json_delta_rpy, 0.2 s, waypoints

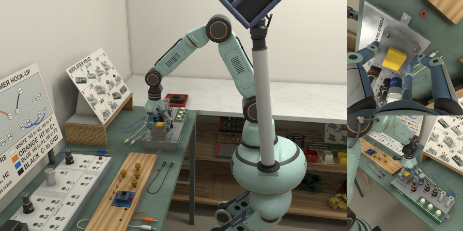R 418 66 950, 2 1 -100, 100 9 2, 49, tips 0 -63 146, 9 16 141, -6 16 141. Base. Camera -87 1375 1668, 27 -86 -42, -96 -29 -1

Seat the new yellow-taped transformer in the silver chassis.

{"arm": {"position": {"x": -1.3, "y": -0.3, "z": -6.3}, "rotation": {"roll": 0.0, "pitch": 0.5, "yaw": 0.0}, "grip": 0.24, "thumb": {"thumb_x": 0.0, "thumb_y": 51.7, "thumb_z": -12.8}, "index": {"index_x": -3.8, "index_y": -32.3, "index_z": -12.9}, "middle": {"middle_x": 4.0, "middle_y": -33.4, "middle_z": -14.2}}, "base": {"forward": -0.1, "left": -0.1, "turn_left": 0.0}}
